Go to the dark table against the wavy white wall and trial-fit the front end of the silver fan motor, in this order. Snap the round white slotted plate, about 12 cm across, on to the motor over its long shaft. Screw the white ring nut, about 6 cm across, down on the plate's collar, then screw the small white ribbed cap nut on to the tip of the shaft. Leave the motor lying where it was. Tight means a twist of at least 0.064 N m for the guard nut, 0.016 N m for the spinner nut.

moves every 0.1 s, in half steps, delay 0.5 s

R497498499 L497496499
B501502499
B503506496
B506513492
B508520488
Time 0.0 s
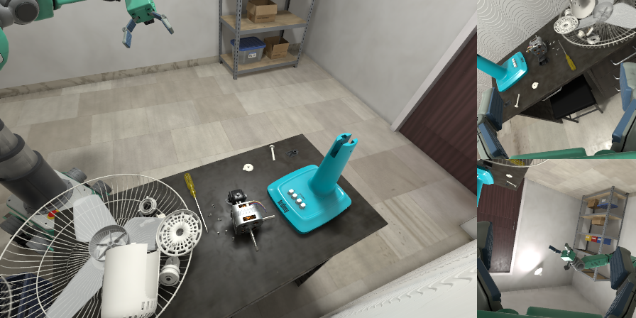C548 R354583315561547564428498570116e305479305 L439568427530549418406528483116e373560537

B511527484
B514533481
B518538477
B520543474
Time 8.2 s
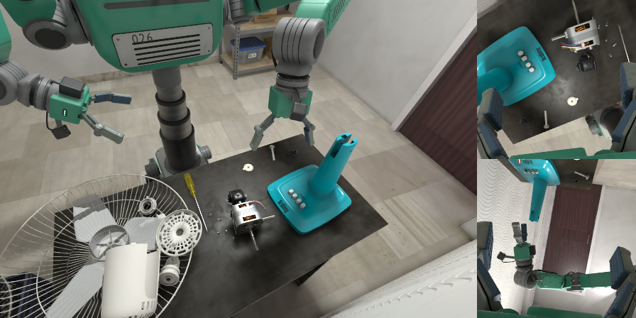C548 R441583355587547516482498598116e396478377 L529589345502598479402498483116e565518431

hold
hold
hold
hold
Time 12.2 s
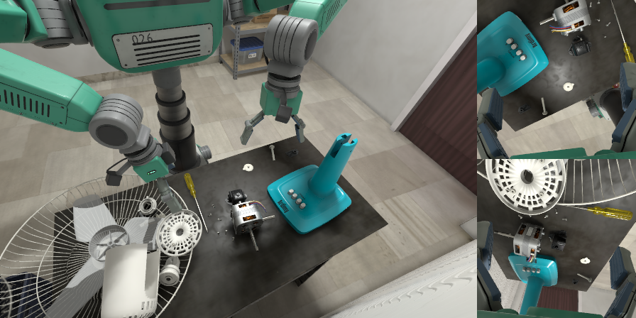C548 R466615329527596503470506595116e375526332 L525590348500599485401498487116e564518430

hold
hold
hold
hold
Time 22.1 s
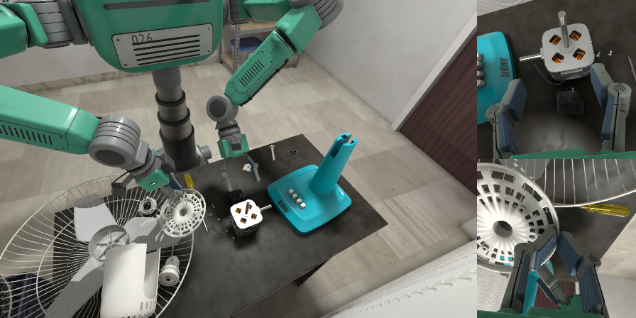C548 R467622334539591514469498595003e367541328 L512627347529575440410500457069e548526414

R505478519508498480500 L510454511530500523500
R506480521508498480500 L504464511518502532500
R508480521508498480500 L500476511507504536496
R510480522507496478500 L498484511499504539500
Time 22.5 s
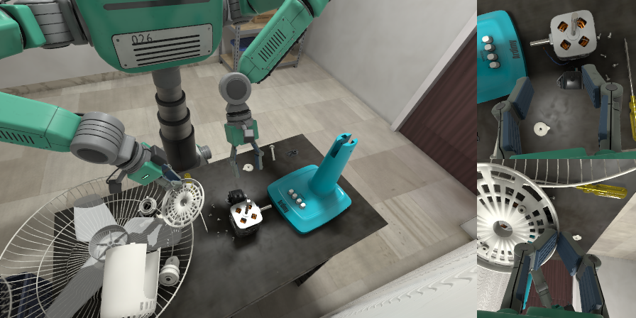C548 R467617338552583520467498594003e359544329 L514616350519590462410500456054e552516422

R510482522507496478500 L495488508493504539500
R510484522508498480500 L495492508490504538500
R511484519508498480500 L494494506488504538497
R514484520508498480500 L494494506488504538500
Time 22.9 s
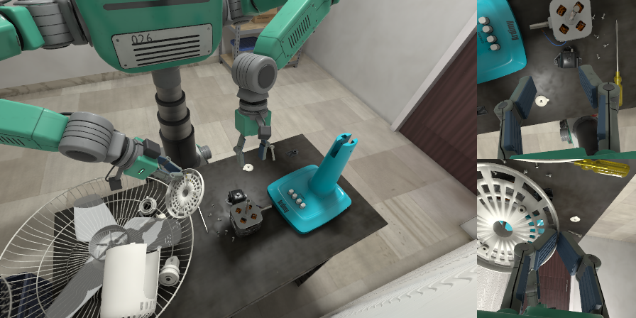C548 R468614341562574526465497594003e353549330 L515607352500597477411489456048e562520428

R514486520508498480500 L494494506488504536500
R516486520507498478500 L492496507486504537500
R516488520507498478500 L490496508486504537500
R518490521508498480500 L491496505486504537500
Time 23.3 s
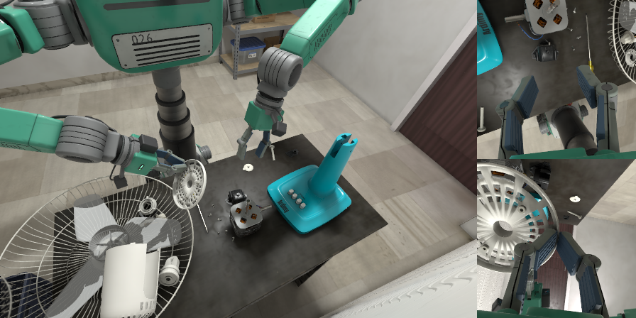C548 R470611345572562531463497593003e349556331 L514606353473592472416464460045e574529437

R518490521508496480500 L491496505486504537500
R518490521507496478500 L494496506486502537500
R518490521509498478500 L494496506486502537500
R520490520510498479500 L491496505486504537500
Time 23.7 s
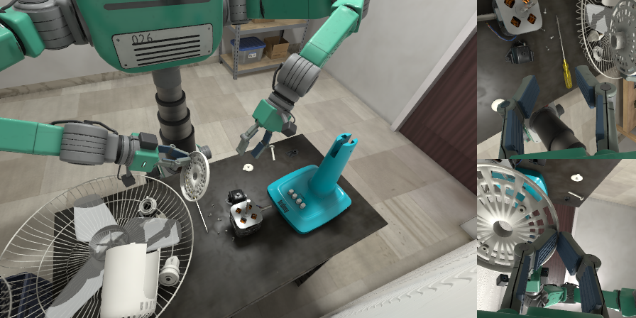C548 R473608349580549535461497592003e347564332 L513605354449579465428439467044e583542445

R520490520508498480500 L491496505486504537497
R520490520507498478500 L491496505486502537500
R518490521507498478500 L492496507486502537500
R518492519508498480500 L492496507484504538497
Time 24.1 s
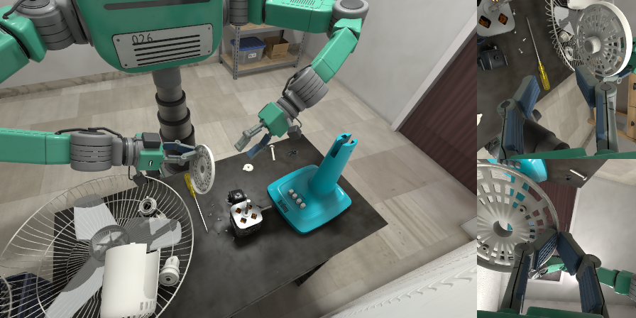C548 R476607353585535540458498591003e347575333 L511605354430559459446419476044e588559452

R519490518508498480500 L491494505483504536500e471610521
R520490520508498480500 L491496505485502535500e460616519
R518492519508498480500 L492496507487502535500e455608516
R509494512 L495496504491502522500e467570508
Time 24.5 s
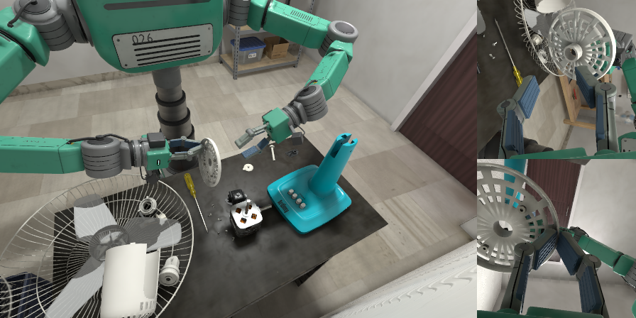C548 R481605357588519543457498590003e349588336 L509604355417534455469406486044e588577457

R502496506502500495500 L496496501495500510500
R498494501499500498500
R499498503 L497498503
hold
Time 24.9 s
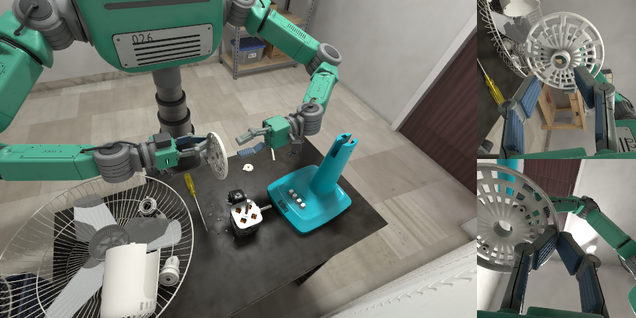C548 R485604361589505545455499589003e352601341 L508604356411507455494400497041e581599462

hold
L496498501
R498498501
hold
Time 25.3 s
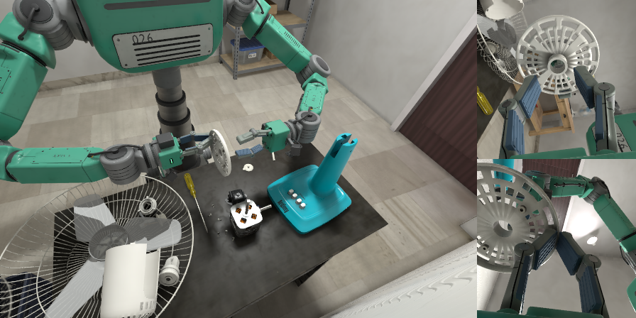C548 R486603362589500545455500589003e353603342 L508604356411499455501400501041e579603463

hold
hold
L472496489499502498500
L447494477
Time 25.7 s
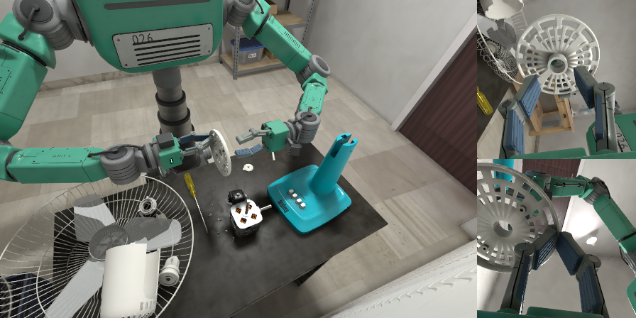C548 R486604362589500545455500589003e353603342 L508604356411499455501400501041e579603463

L445494477
L460496485502500499500
L481496494
hold
hold
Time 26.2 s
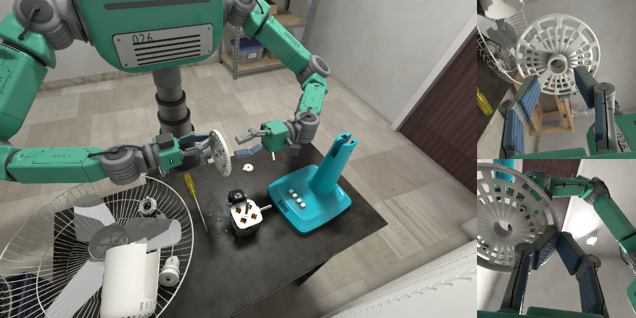C548 R486604362589500545455500589003e353603342 L504604355410499456501400501041e577604458

L499498503500500500460
hold
hold
hold
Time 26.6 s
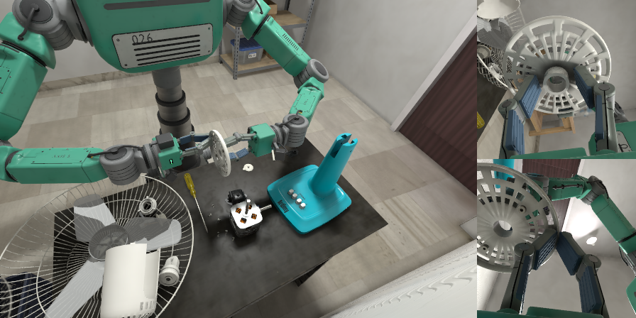C548 R486604361589500545455500589003e353603342 L498604351410500456500400500041e576604455

hold
hold
hold
hold
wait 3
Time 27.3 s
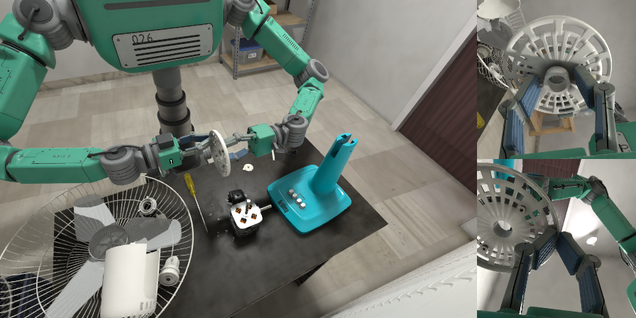C548 R486604361589500545455500589003e353603342 L498604351410500456500400500036e576604455

hold
R499496503500500500518
hold
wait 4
R485498495
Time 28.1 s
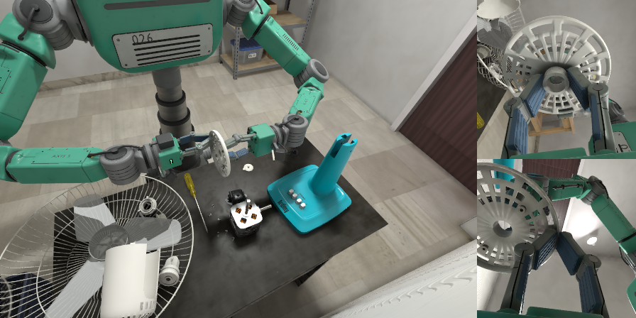C548 R486604362589500545455499589003e353603342 L498604351410499456501400500026e576604455

R462498484
R442500474494496502505
R435502473487490505500
R442504474480484509509 L501496497502500493500
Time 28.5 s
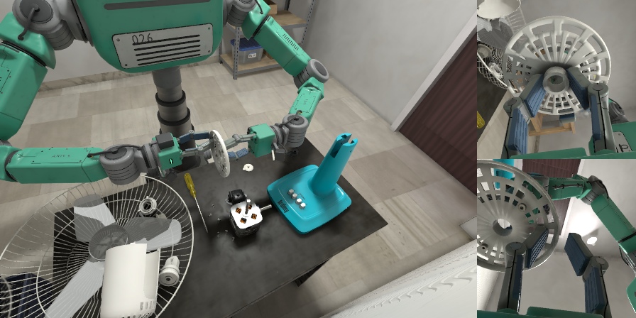C548 R485604362589500545455500589024e353603342 L498604351410500456500400500026e576604455

R454506478474480511500 L507500489507502478500
R462508484471478513515 L511500483511504466500
R465510487471478513500 L514500480513504461500
R467510486471478515505 L515500482513502461500
